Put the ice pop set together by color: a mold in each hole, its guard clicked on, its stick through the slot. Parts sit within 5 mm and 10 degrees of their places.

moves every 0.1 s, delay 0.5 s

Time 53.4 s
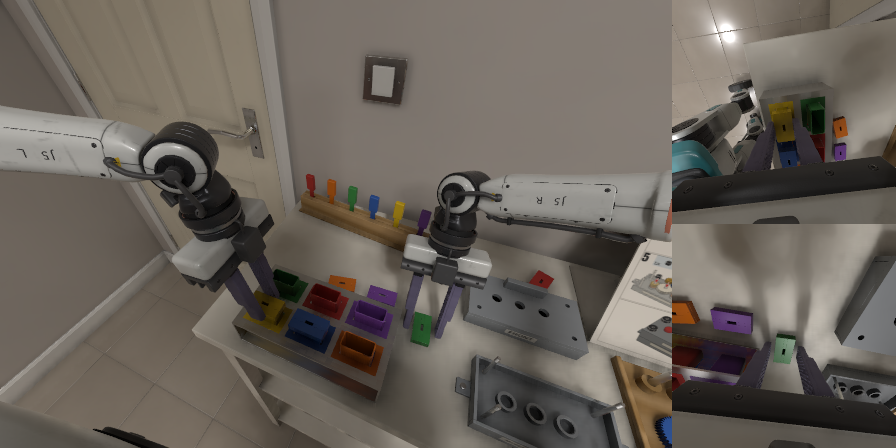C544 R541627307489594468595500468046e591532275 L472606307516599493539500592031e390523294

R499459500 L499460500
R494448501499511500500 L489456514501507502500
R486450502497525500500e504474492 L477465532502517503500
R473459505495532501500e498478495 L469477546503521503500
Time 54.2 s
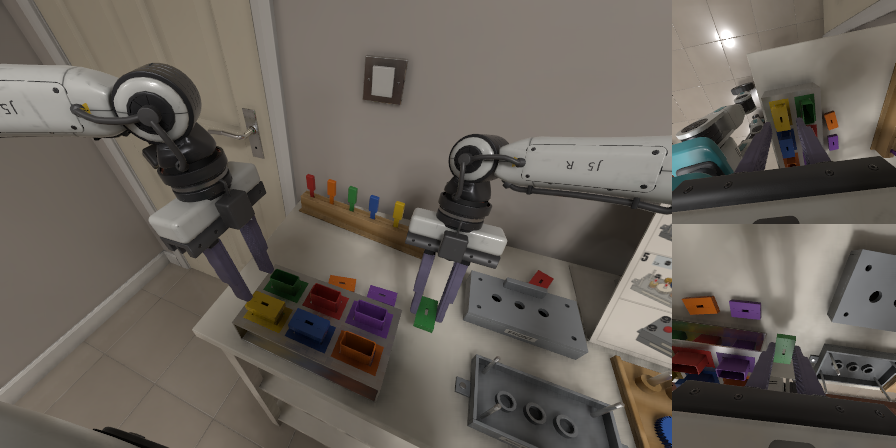C544 R539610308486594469590499457031e593525274 L468591312514599494546499589044e388520292

R447499512496534501500 L462500555504522505500
R448502512496534501500 L467500548504519504500
R448506513497534501500e471490505 L474501538504515503500
R448508512497534501500 L484501523503509502500
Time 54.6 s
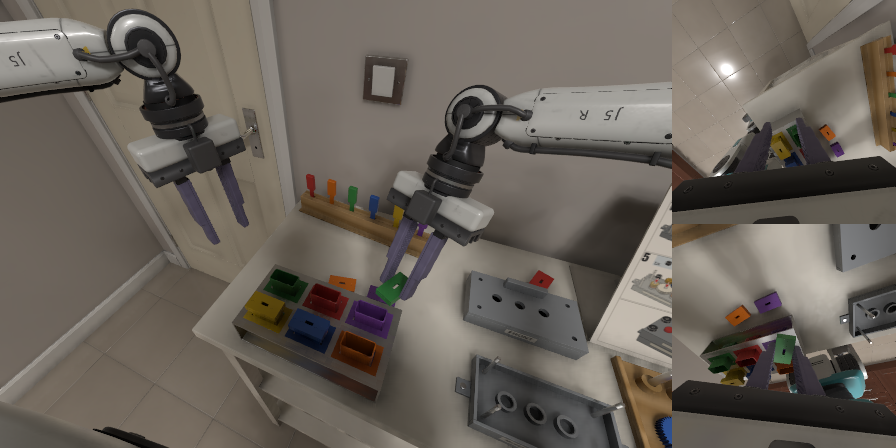C544 R522597311471592474558495419031e590517273 L453585333508600495572498569044e388520291

R450510512497534500500
R461509510497527500500
R473507507498519501500
R487504504500510501500
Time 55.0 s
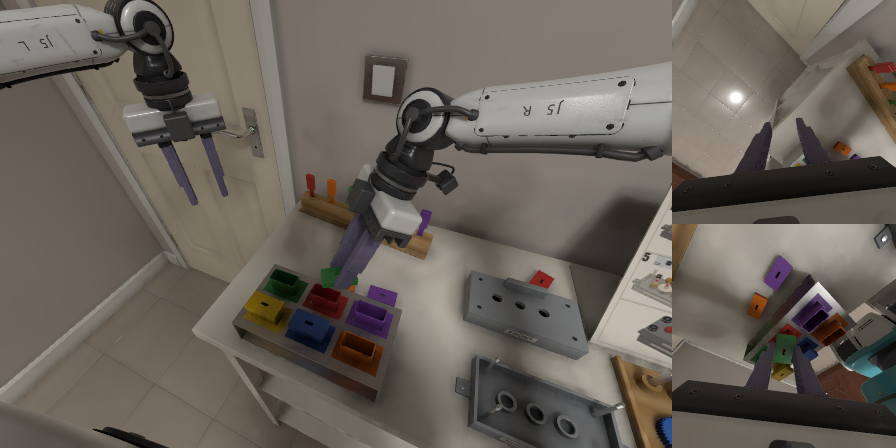C544 R502596315461591484517490402031e579514275 L440584352502600497588499547044e392520295

R496501501
R500500500
R500500500500500500500
hold
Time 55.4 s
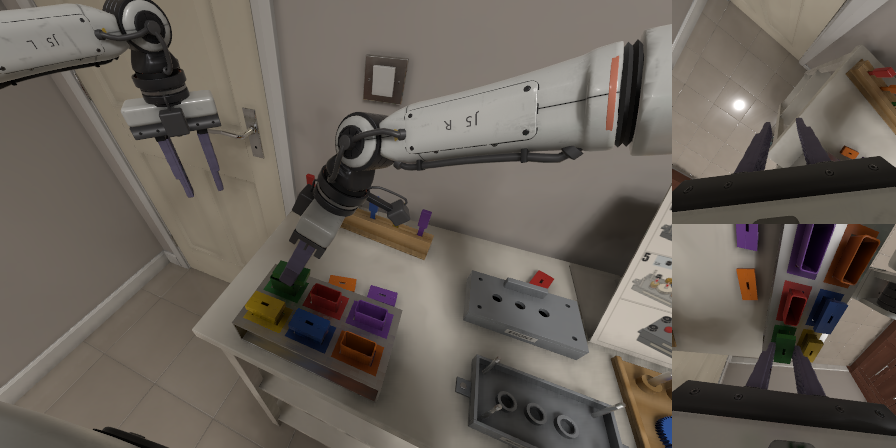C544 R480600321457590500468485406031e564510277 L436584358501600499592500540044e393520296

hold
R501502500
R502505500
R499505499
R496503498500501499500
R496503498504501494500
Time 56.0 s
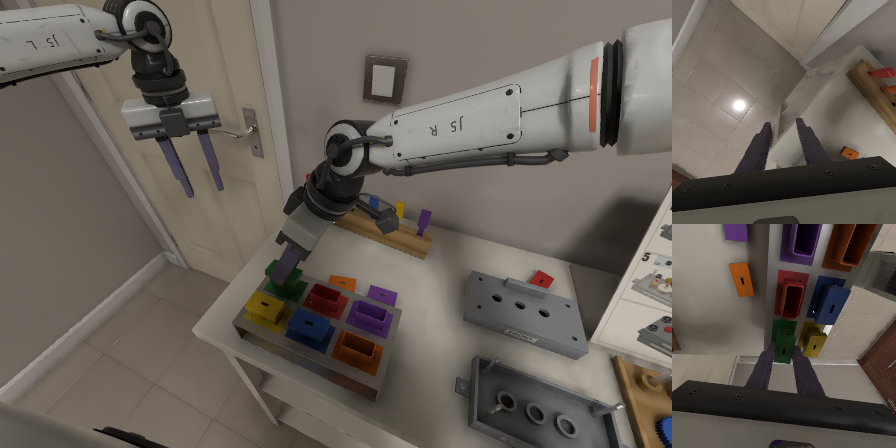C544 R478601321456590503463485408031e561509277 L436584358500600500592500540044e393520296

R498505499509500489500e479487494
R499504499508500491500
hold
hold
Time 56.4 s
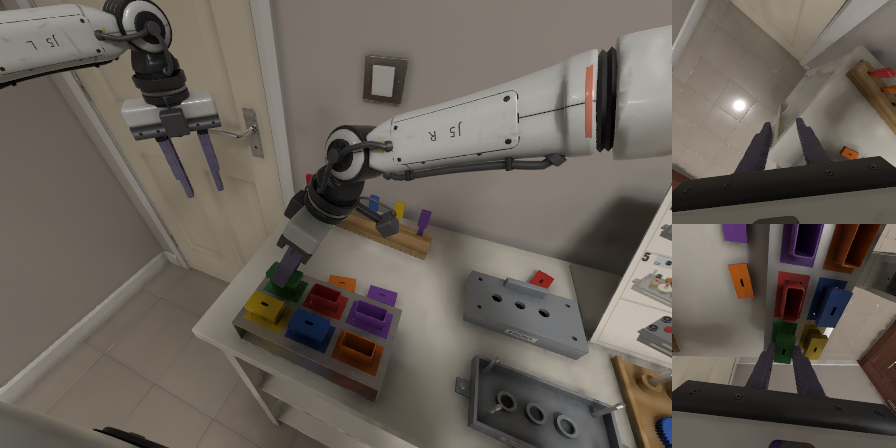C544 R477603321456590503463485409031e561510277 L436584358500600500592500540044e393520296

hold
R501509500501499499500e499507504
R502517501502499498500e499511505
R501517499e499509504
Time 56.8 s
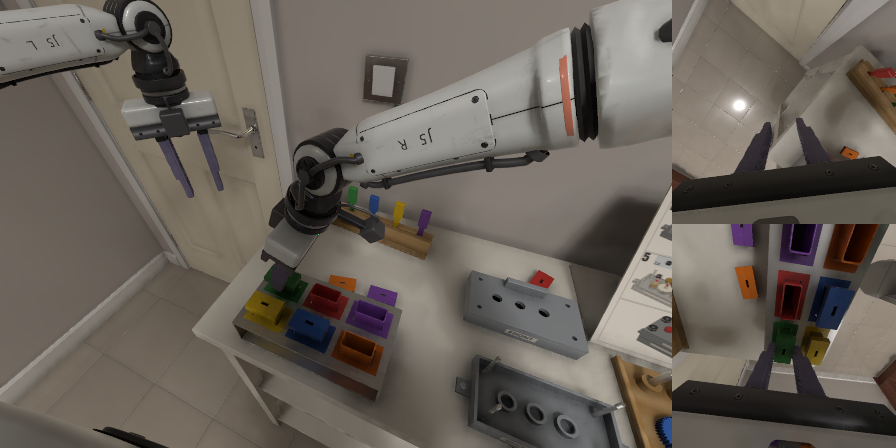C544 R477604321467594512461498408031e554505275 L436584358500600500591500540044e393520296

R500515499e498508504
R500510499498500499500e501508504
R500504498e504509504
R500503499e504507503
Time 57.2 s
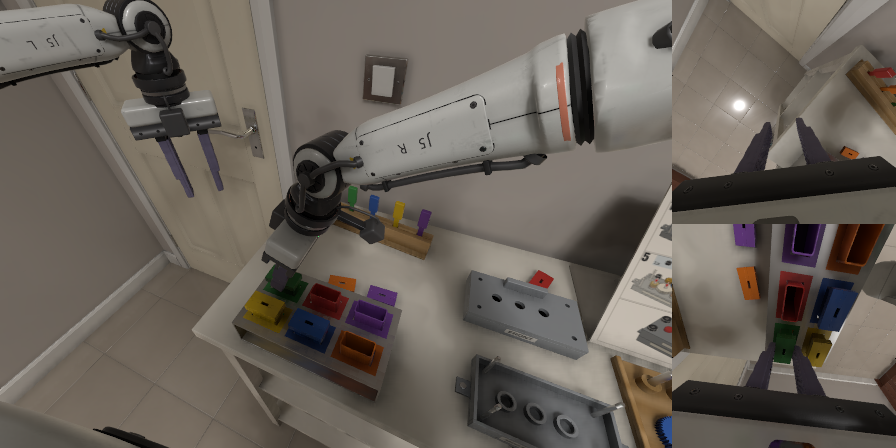C544 R477605321468594513461500408031e553506276 L436584358500600500592500540044e393520297

Re501505502
hold
hold
R500500500500500500500
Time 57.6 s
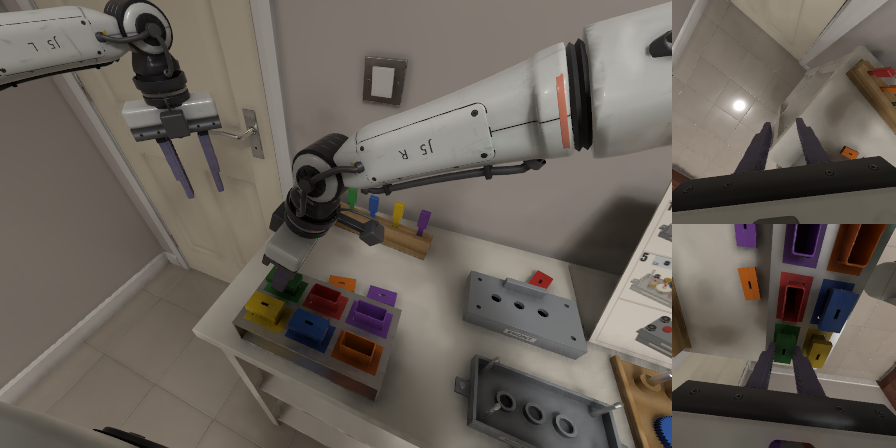C544 R477605321468594514461500408031e554507276 L435585358500600500592500540044e393520297

hold
hold
hold
R500501501500500500515 L500500500500500500497
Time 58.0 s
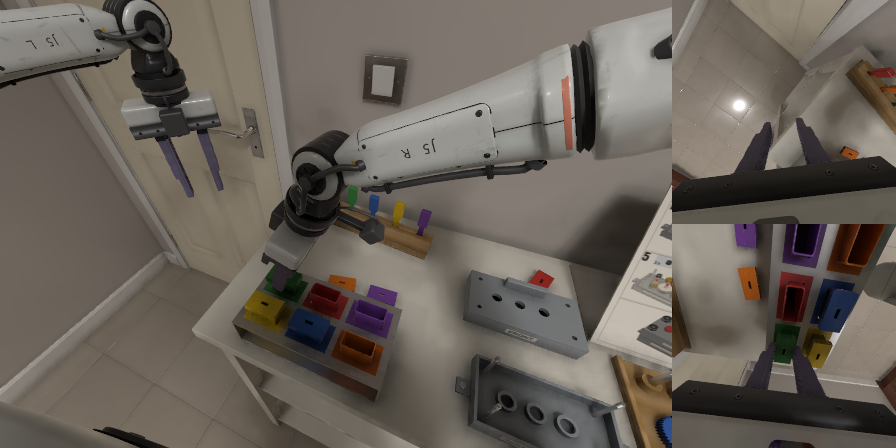C544 R477605321468594513461500408031e556508276 L436584358500600500591500540044e393520297

L500500500500500500497
hold
R500500500 L500501501500500500497
L501501501
R500494499499500499500 L513503510503507500500
R502487499 L528507522506515500500
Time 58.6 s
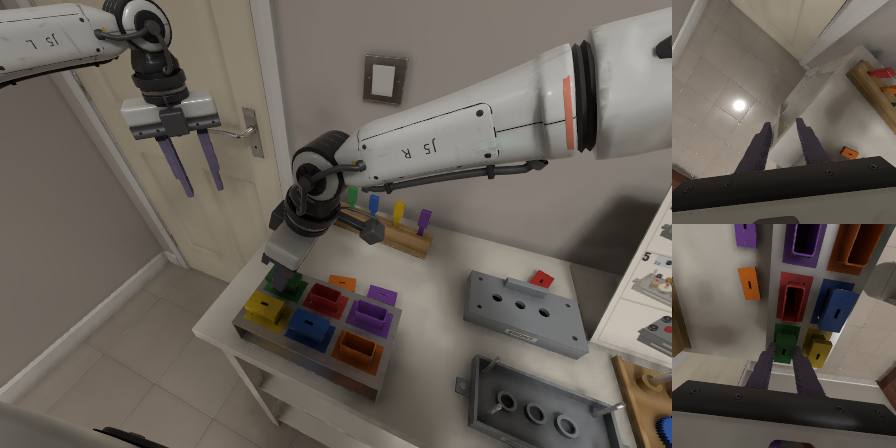C544 R477605321468594513461500408031e556508276 L436584358500600500592500540044e393520296

R517483507499497497500 L541511533509522500500
R537484516498493494500 L548513539511525500500
R549499521498491493500 L551513541511527499500
R552519522497490493500 L553513541511528499500
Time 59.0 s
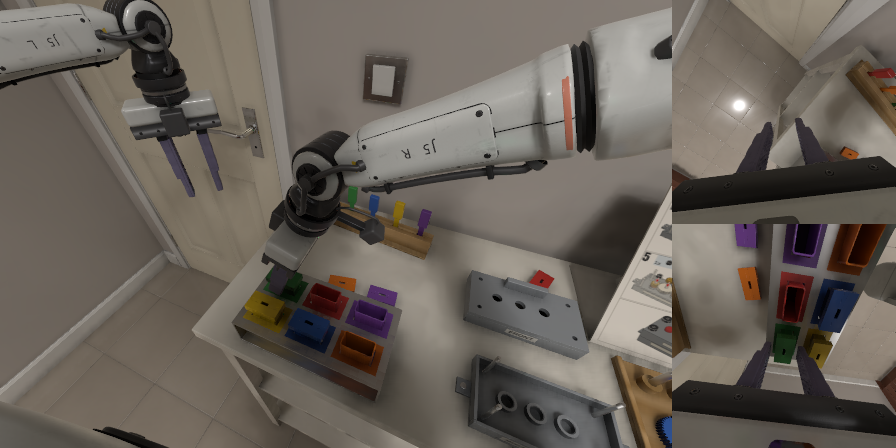C544 R477605321468594513461500408046e556508276 L436584359500600500592500540041e393520297

R542535518497491493500 L552513541512528499500e538509518
R528542512498492493500 L552512541512527499500e541509516
R514543505499495495500 L547510536511524499500
R505540502 L539509530509520499500
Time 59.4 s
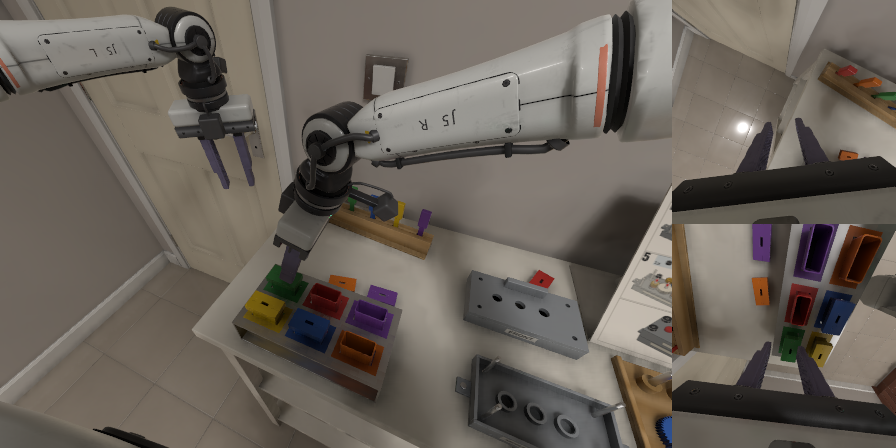C544 R485599324473596510466500406046e560507276 L451588371502599511599497512041e404521305

R500527500 L524506519506513499500
R499510500 L509502508
hold
hold
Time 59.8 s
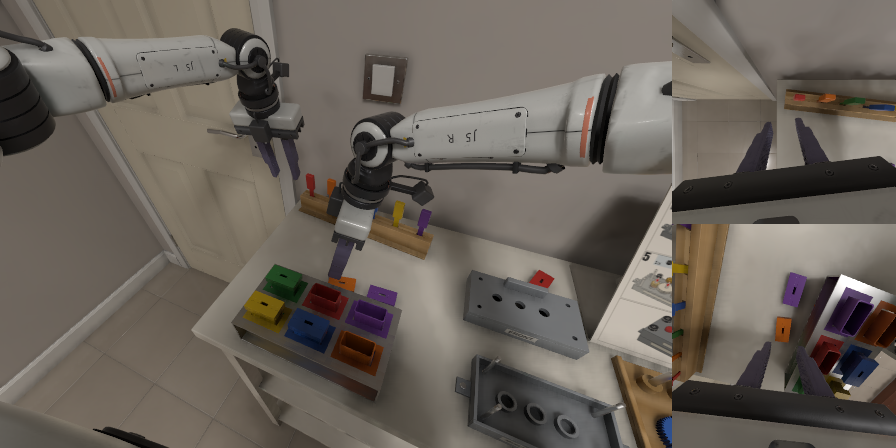C544 R503611332481598503479499402046e565518280 L474594389510597524595497470041e422525313

R500508500501500500500
R500515500e502512502
R499512499e502512502
R500504500500500500500
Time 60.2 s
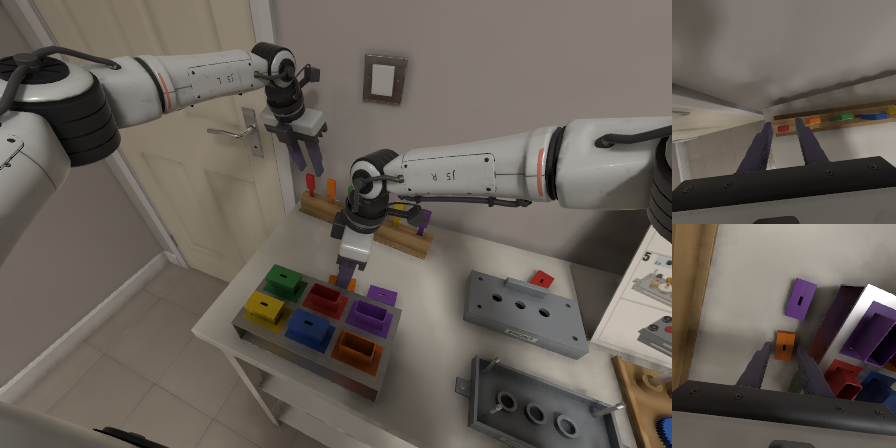C544 R504623332483598503480499402046e563525281 L485597397516594529587500451041e432529315

hold
hold
R500500500500500500476
hold
